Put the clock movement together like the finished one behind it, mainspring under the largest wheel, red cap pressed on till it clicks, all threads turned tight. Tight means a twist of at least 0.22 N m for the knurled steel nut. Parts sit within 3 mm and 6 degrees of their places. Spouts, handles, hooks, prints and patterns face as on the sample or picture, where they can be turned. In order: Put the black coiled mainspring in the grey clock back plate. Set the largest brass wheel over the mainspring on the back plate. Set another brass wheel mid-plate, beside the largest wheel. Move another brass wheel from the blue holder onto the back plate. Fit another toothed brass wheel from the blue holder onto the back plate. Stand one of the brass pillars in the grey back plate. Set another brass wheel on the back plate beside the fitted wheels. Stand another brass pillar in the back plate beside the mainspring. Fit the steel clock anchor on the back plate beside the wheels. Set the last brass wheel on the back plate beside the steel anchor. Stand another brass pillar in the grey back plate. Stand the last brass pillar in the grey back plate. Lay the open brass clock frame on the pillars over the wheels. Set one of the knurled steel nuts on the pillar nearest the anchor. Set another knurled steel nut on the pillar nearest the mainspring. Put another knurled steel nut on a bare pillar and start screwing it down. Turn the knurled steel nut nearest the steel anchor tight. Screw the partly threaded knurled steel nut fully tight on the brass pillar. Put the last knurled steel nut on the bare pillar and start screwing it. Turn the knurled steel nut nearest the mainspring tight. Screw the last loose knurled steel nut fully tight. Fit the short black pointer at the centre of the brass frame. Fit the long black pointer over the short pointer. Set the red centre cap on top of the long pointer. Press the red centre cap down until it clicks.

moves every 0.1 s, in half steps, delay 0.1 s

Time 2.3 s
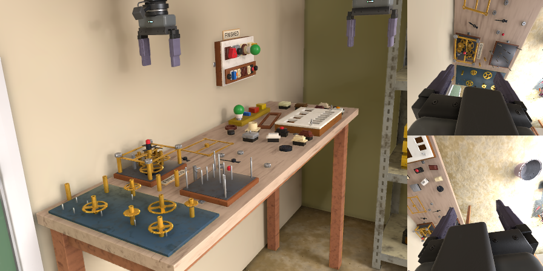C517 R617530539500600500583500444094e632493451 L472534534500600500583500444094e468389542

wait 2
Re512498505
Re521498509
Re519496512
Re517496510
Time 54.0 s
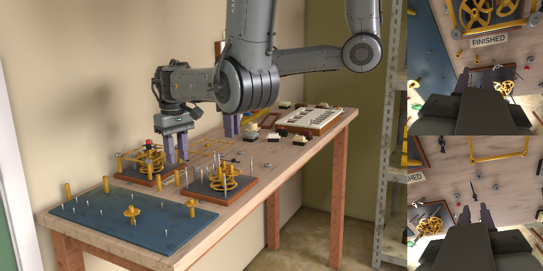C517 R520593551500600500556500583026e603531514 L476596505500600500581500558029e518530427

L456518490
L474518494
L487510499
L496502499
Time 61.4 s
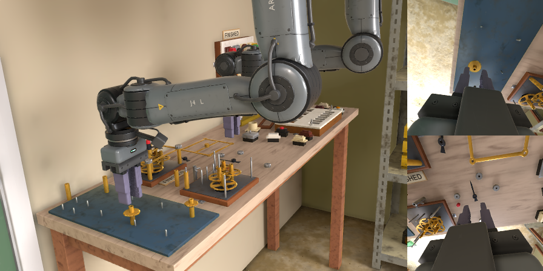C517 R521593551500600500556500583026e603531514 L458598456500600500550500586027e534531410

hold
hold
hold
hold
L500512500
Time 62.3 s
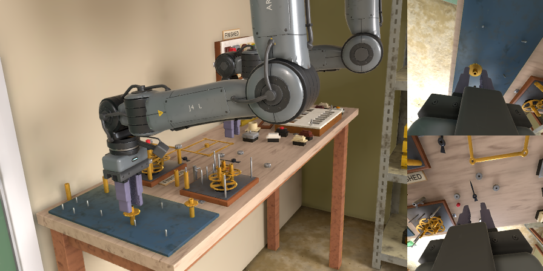C517 R521593551500600500556500583026e603531514 L458603456500600500550500587027e533531410

hold
hold
hold
L500500500
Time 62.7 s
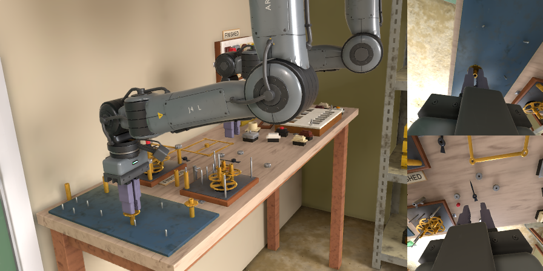C517 R521593551500600500556500583026e603531514 L458604456500600500550500587010e533531409

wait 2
L500478502
L503456505500498500500
L517444520500492500500
L534442539500486500500
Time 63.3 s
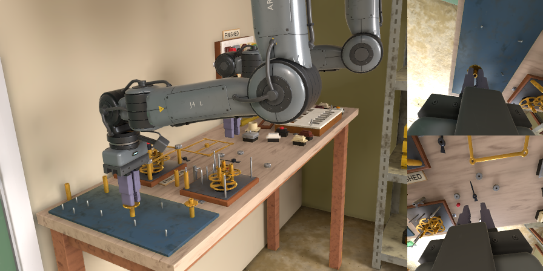C517 R520593551500600500556500583026e603531514 L458598457500600500549500587010e534530410

L549450558500480500500
L558462568500476498500
L563472573500472498500
L564476577502472500500e486502501
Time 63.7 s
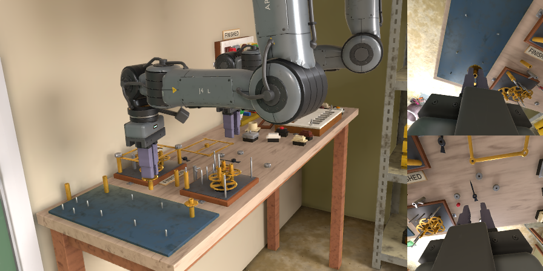C517 R521593551500600500556500583026e603531514 L471587472500600499531501595010e534530407

L565482579502472500500e483502508
L567488578502472500500
L567494578500472500500
L565496579500472500500
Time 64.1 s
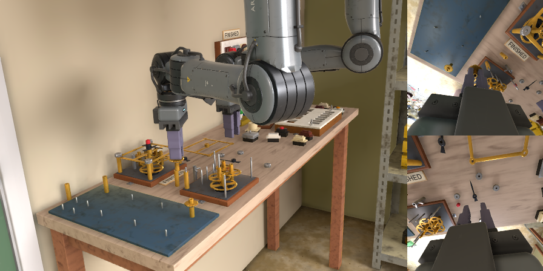C517 R521593551500600500556500583026e603531514 L486585489499600499510501599010e528531409

L565500581502472500500
L564506577501472498500
L558512566501476498500
L546516554500480500500
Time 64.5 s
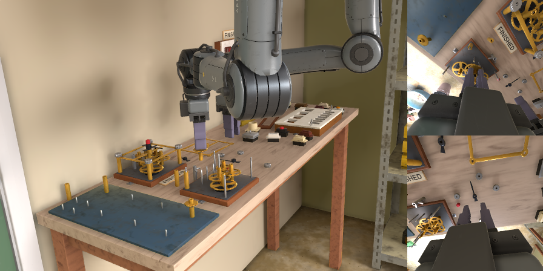C517 R521593551500600500556500583026e603531514 L500586505500600500490500600010e523531418

L532520537500486500500
L517522520502492500500
L508514508
L502504501500500500500
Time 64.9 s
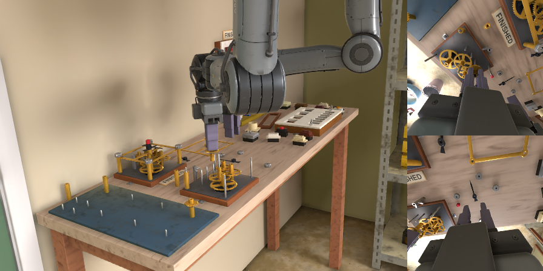C517 R521593551500600500556500583026e603531514 L505590511500600500483500598010e524531423

hold
hold
hold
L500504498
L500508498
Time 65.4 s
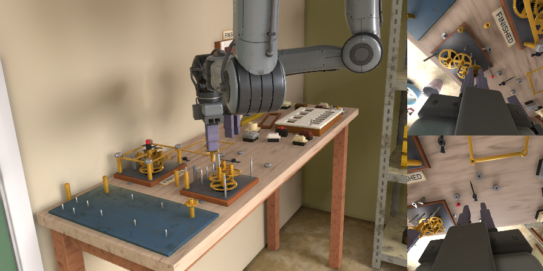C517 R521593551500600500556500583026e603531514 L505590511500600500483500599010e523531423

L500512500
L500516500
L500524500
L500534500
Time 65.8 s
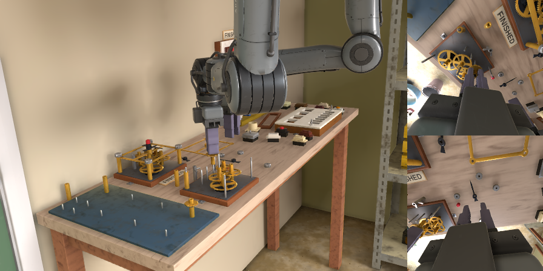C517 R521593551500600500556500583026e603531514 L505593511500600500483500599010e524531423

L500536500
L500534500
L500524500
L500514500500500500510
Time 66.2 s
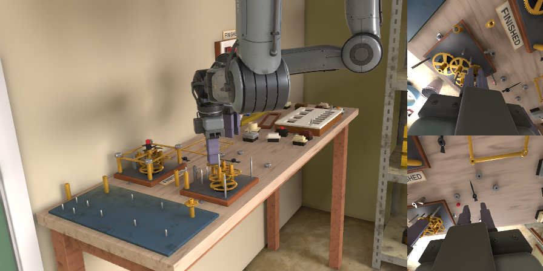C517 R521593551500600500556500583026e603531514 L505601511500600500483500599010e525531425

L500506500500500500509
hold
hold
hold
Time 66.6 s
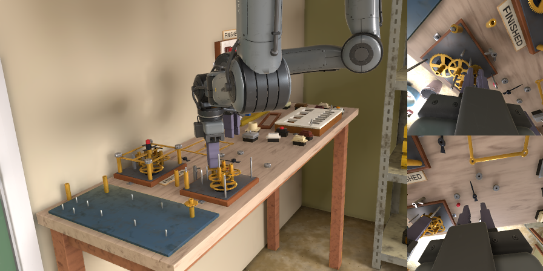C517 R520593551500600500556500583026e603531514 L505602511500600500483500599019e526531425

hold
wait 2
L498484500
L494470499
L472472495500506502500
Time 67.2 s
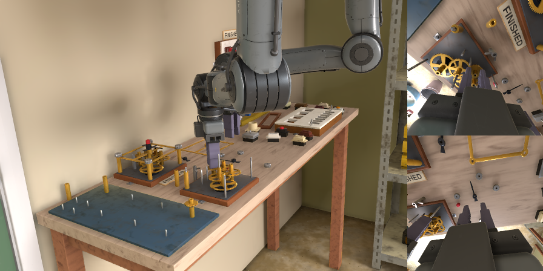C517 R521593551500600500556500583026e603531514 L505601511500600500483500599019e525531425

R498498499 L448480490499512504510
R486496483 L424484486498518507500
R469496466 L408486486500522508500
R454496447 L397490482500522510500
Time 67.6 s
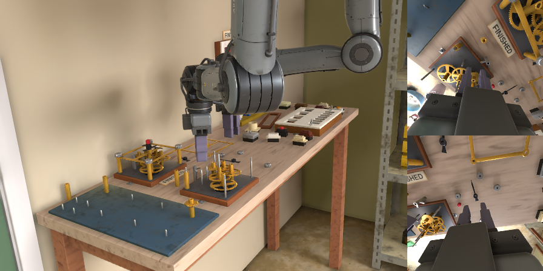C517 R518593548500600500556500583026e602531515 L492595509496600500493500600019e520531423

R444494433 L397490482500522510500
R439496428 L397492482500524508500
R437500427 L397494482500524510500
R436506425500500500500 L397496482500524510500
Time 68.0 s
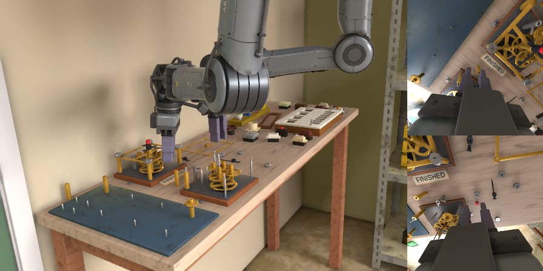C517 R508592536500600500556500583026e596531518 L472594505490600501509500600026e515530423

R441512428 L397496482502524510500
R448520439 L397498484502524510500
R459526452 L397500484502524510500
R476528471 L397502484502522508500
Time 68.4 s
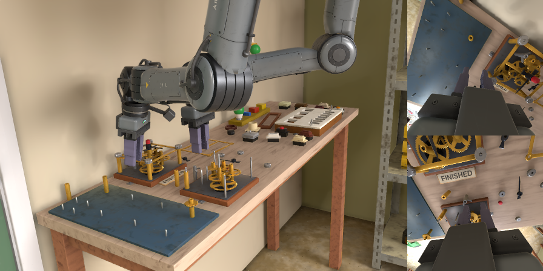C517 R494596520500600500556500583026e582530517 L446593501483598505529500596029e505528425

R490526486 L399504484504522507500e448486507
R497516497 L402506485504524509500e443482504
L402508485504524509500
L413512489504520507500
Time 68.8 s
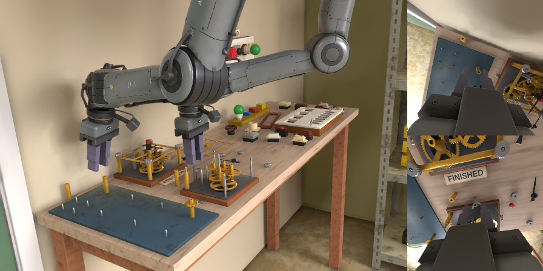C517 R492600517500600500556500583026e580530516 L426594498479597510544500590029e496526426

L430514491503516505500
L452518491503512503500
L472520495503506503500
L489514499
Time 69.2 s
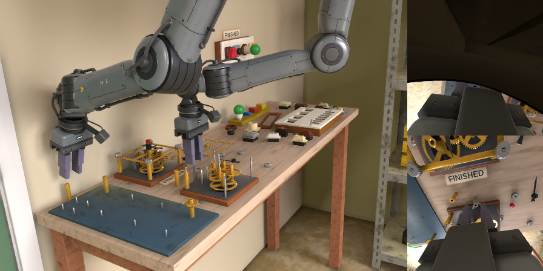C517 R491600517500600500556500583026e580530515 L410597496476596516555500583029e486521428

hold
hold
hold
L500500500
hold
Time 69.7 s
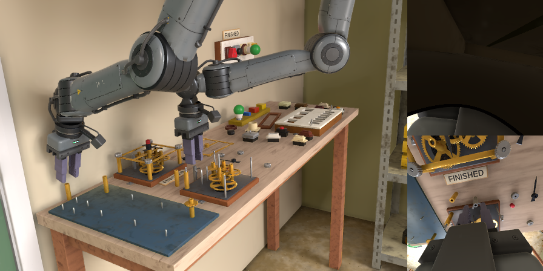C517 R491600517500600500556500583026e580530515 L409599496476596516556500583029e485520429

hold
L500514500
L501526498
L502530500
L502526500
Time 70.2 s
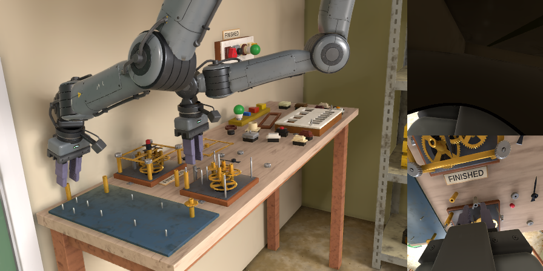C517 R491600517500600500556500583026e580530515 L409602495476596516556500583029e485520429

L500522500
L500518500500500500471
L500510500
L500504500
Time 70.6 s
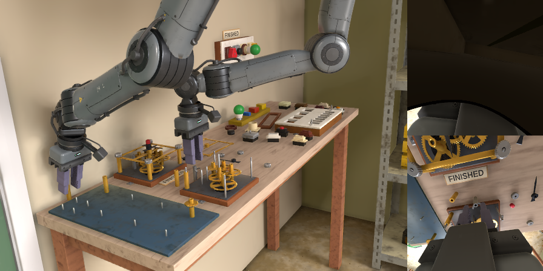C517 R491600517500600500556500583026e580530515 L409607496476596516556500583022e484519431

L500502500
hold
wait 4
L508478498
L519454495
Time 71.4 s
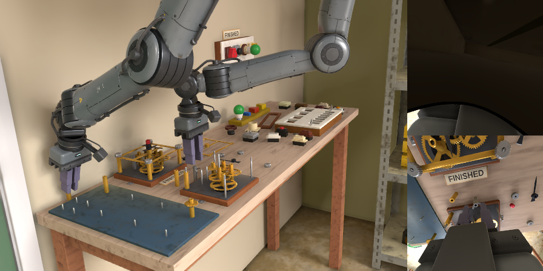C517 R491600517500600500556500583026e580530515 L409607495476596516556500583011e485519430

L544442493
L569444489
L591454486
L599462484
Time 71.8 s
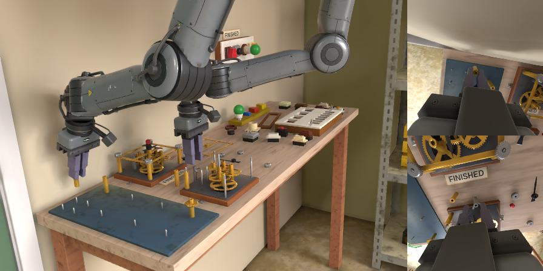C517 R491600517500600500556500583026e580530515 L418596494476596516556500583011e493525423

L601470483
L603476483
L605482484
L603484485
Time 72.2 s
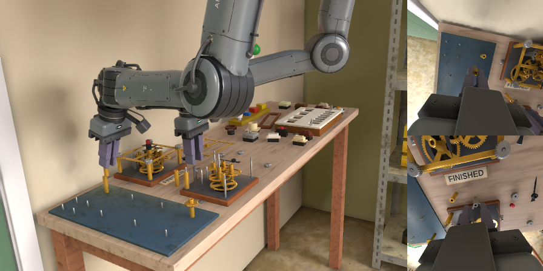C517 R491600517500600500556500583026e580530515 L441589490476596516556500583011e509530411

L603486485
L605490482
L605492482
L603494485
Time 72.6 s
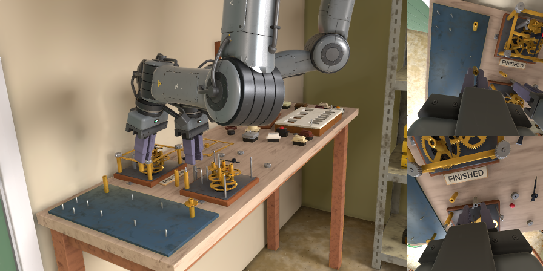C517 R491600517500600500556500583026e580530515 L464586487476596516556500583011e517529397

L604494487
L605496484
L605500484
L603502485
